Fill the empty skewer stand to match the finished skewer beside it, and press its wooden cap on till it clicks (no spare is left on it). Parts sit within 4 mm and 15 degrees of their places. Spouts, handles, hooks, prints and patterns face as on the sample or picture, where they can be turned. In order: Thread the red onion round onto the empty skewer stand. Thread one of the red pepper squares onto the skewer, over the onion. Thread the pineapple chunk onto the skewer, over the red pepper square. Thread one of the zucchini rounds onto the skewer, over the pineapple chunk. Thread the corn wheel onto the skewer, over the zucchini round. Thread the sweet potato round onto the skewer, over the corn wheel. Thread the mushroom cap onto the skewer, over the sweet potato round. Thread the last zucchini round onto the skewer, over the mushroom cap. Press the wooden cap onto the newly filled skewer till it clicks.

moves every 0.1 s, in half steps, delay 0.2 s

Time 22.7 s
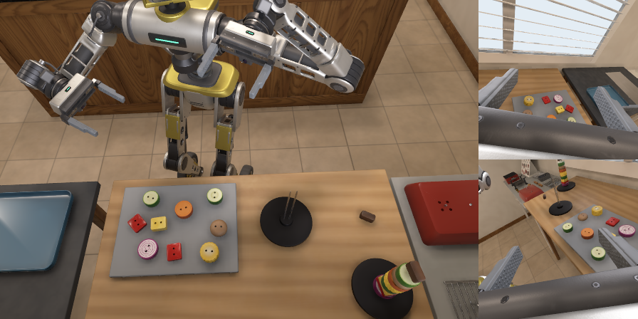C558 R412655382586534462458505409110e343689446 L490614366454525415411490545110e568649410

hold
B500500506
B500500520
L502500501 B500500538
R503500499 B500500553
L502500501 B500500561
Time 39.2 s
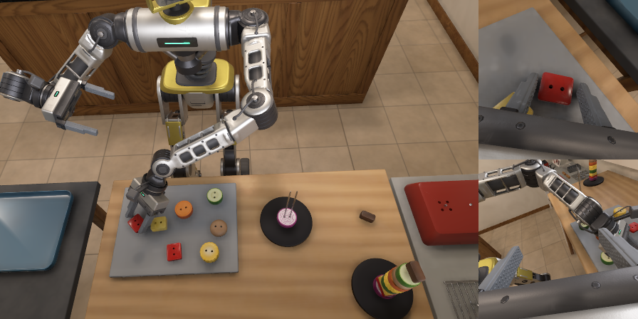C558 R409653382593534486484504401110e341689434 L419712329451572451430500571057e510653383

hold
hold
L500498500
L501486498500498500497
L503468499500494500497
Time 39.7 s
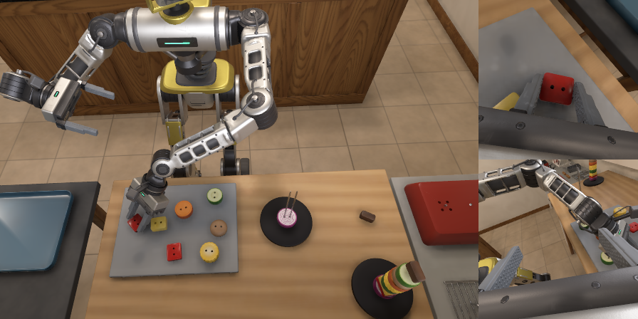C558 R409653382593534486484505401110e341689434 L419712329451572451430500571044e510653383

L513446500500490500500
L525432503500486500500
L554434505500482500500e550456504
L584448510500480500500e573460510
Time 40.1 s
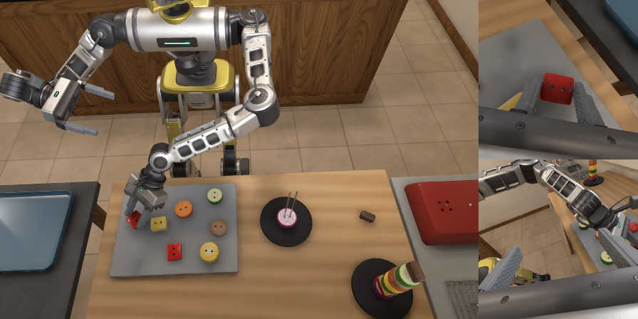C558 R409653382593534486484505401110e341689434 L421704329453572449426500567044e511650383

L605454512500478500500e587462518
L614460515500478500500e591468526
L616456516500476500500
L618460516503476499500
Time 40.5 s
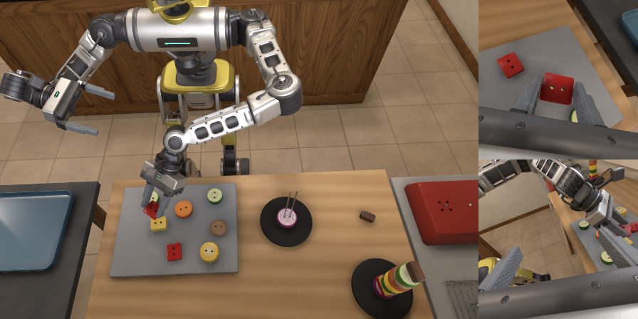C558 R409653382593534486484505401110e341689434 L439693331461572442417500555044e525641385

L618458515503478499500
L618460516500478500500e585476553
L618460516500476500500
L618460516501476498500
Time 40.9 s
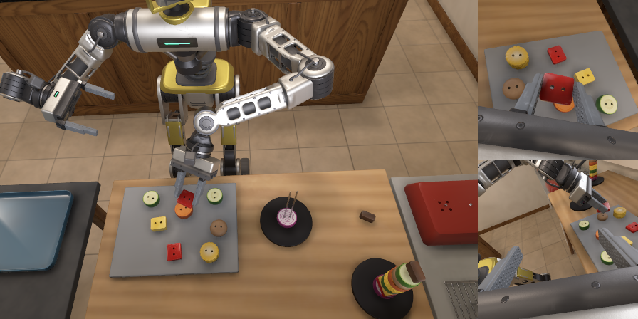C558 R409653382593534486484505401110e341689434 L464684335472572437409500541044e544636393

L618458516501476498500
L620458517500476500500
L620458517502478501500e561496576
L618458516502478501500e553498575
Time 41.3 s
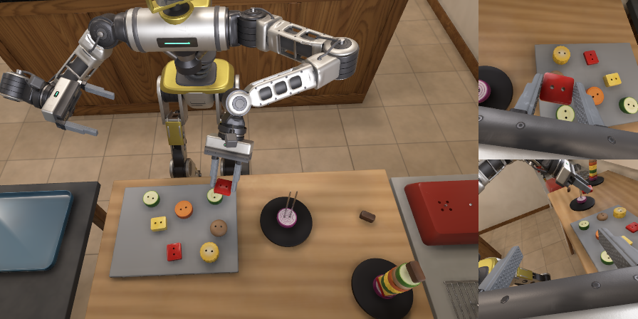C558 R409653382593534486484505401110e341689434 L488675338483572432403500524044e560633406

L616460516501476498500e547504573
L610462516501478498500e539508568
L593468514500482500500
L573474510500486500500
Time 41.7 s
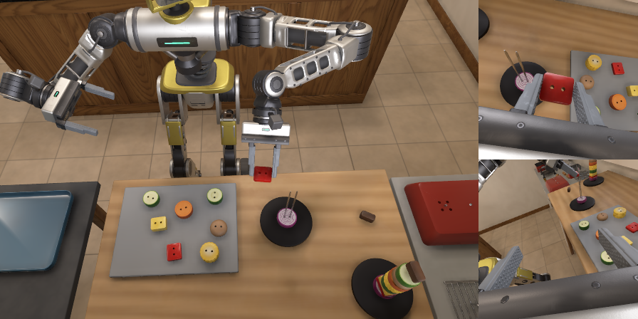C558 R409653382593534486484505401110e341689434 L513666342495572431400500508044e572633422

L549484506501490498500
L528490504501494498500
L512494502500496500500
hold
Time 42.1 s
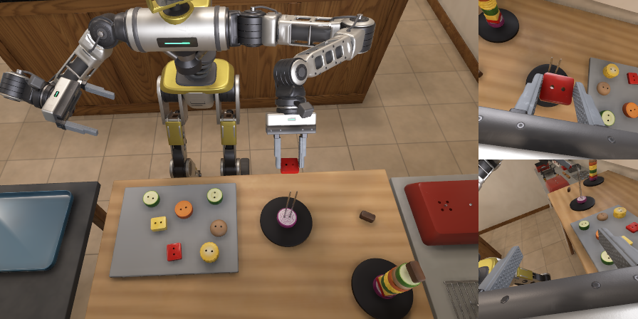C558 R409653382593534486484505401110e341689434 L527661344501572431400500499044e577635432

hold
hold
hold
L499502487500500500496
L500502472
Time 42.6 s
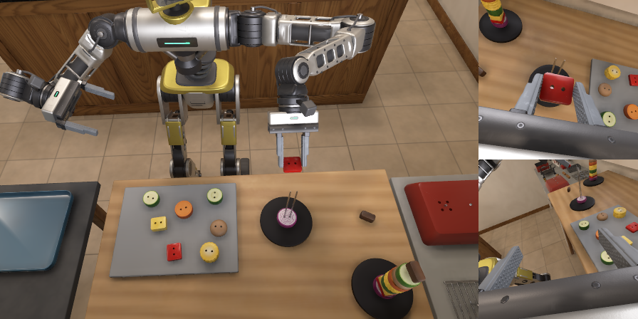C558 R409653382593534486484505401110e341689434 L528661344502572431400500497044e577636433

L501502458
L504502450
L504506450
L501508458
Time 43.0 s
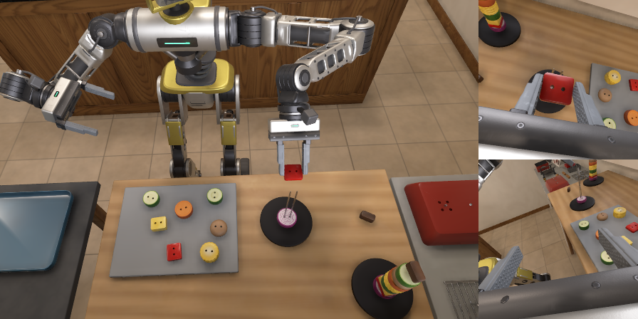C558 R409653382593534486484504401110e341689434 L528661338502572431400500497044e575635429

L500510472498502499506
L502512484
L500516494
L501522498
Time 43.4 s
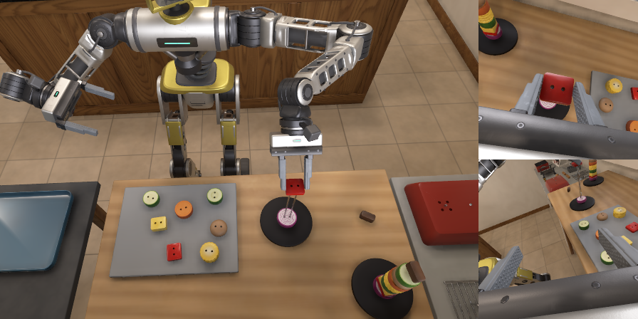C558 R409653382593534486484505401110e341689434 L529663330501572430400500498044e573634424

L500532500e501500503
L500540500e500504500
L500560500
L500580500
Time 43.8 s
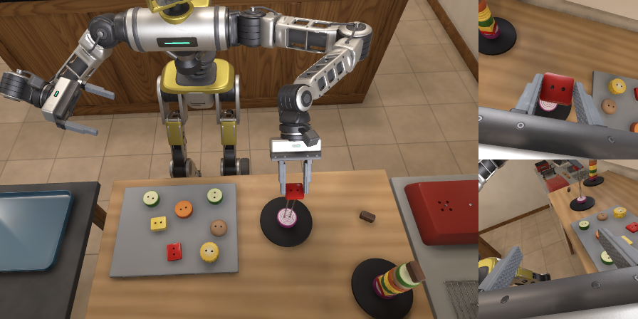C558 R409653382593534486484504401110e341689434 L529667330502571429400500498044e573635424

L500586500
L500588500
L500588500
L500588500
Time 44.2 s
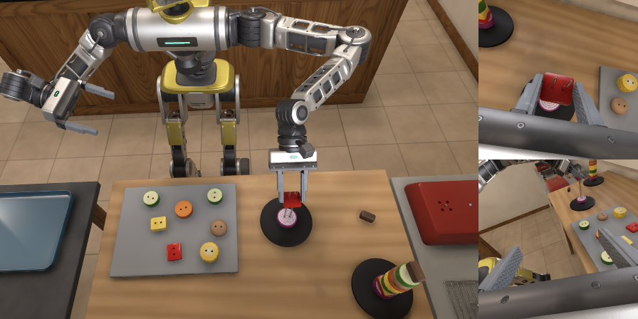C558 R409653382593534486484504401110e341689434 L529680330502571429400500498043e574638424

L500586500
L500584500e495516490
L500572500504500501500
L500560500
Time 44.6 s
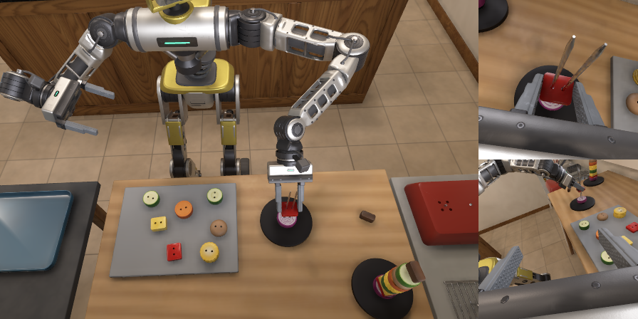C558 R409653382593534486484504401110e341689434 L529695330502571429400500498043e573643423

L500548500
L500540500
L500528500
hold
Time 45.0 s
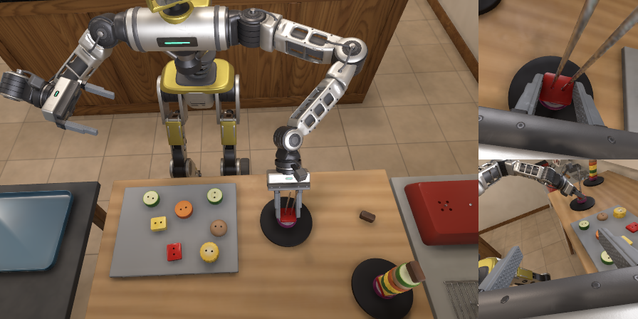C558 R409653382593534486484504401110e341689434 L529705330501571430400500498043e573646421

hold
L500506500502500501512
L500502500502500501519
hold
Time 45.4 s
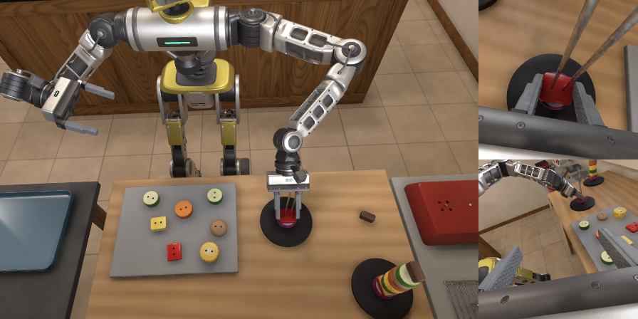C558 R409653382593534486484504401110e341689434 L529706330501571430400500498044e572646421

L500494504
L500490517
L499484532
L488476549
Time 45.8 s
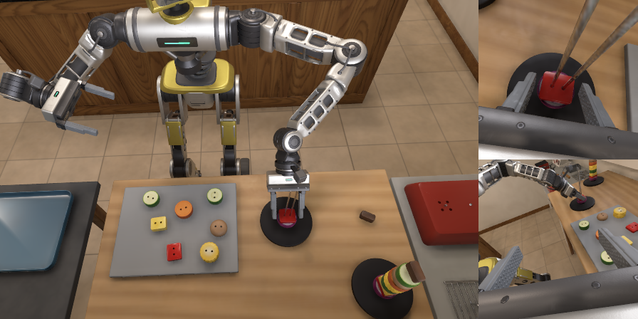C558 R409653382593534486484505401110e341689434 L529706330501572430400500498062e573646421

L469472559
L430482538501498498500e486492475
L395496506503496499500e456492419
L375504485502496501500e433496394
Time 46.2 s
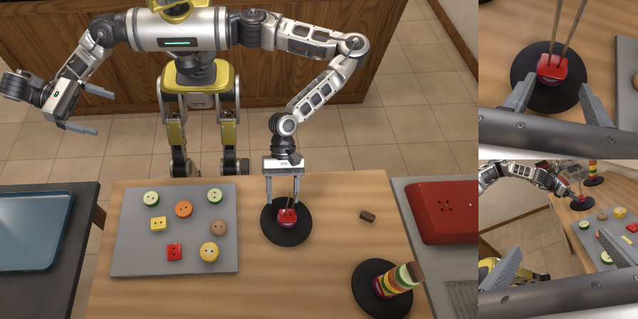C558 R409653382593534486484504401110e341689434 L524701341501572430400500498062e575646427

L374504483500494500497e417502392
L373504484e408506399
L373504484500496500500e399508411
L375504485500496500500e393506421
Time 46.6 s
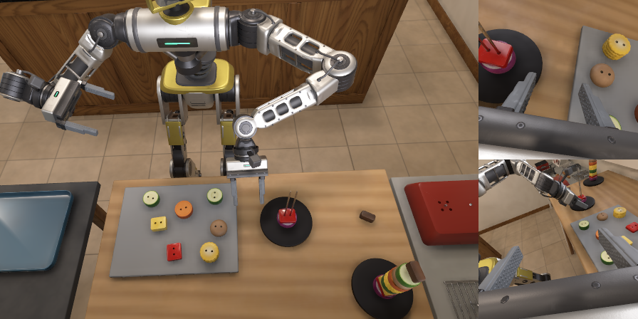C558 R409653382593534486484505401110e341689434 L498701338504572431400500494059e563645407

L375504485500496500500
L375504485499496502500
L375504485499496502500
L378504484500496500500e377512469
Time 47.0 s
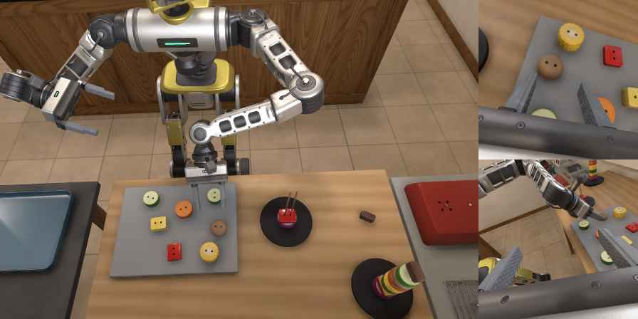C558 R409653382593534486484505401110e341689434 L472702335507572431400500491059e540647390

L382504485500496500500e379508480
L398502487500496500500e392508492
L418502491e417506499
L447500493
